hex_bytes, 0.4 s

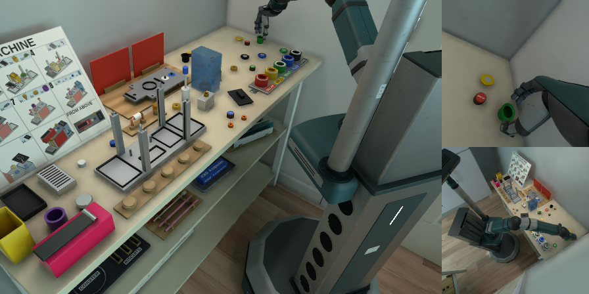R 222 586 1442, 0 100 0, -29 0 96, 51, tips 15 14 124, 24 80 125, 7 80 125. Base. Camera 1471, 4 66 75, 100 -7 0

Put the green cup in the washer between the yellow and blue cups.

8048038F28008008008407FF8128008017F48007F4800800800800800
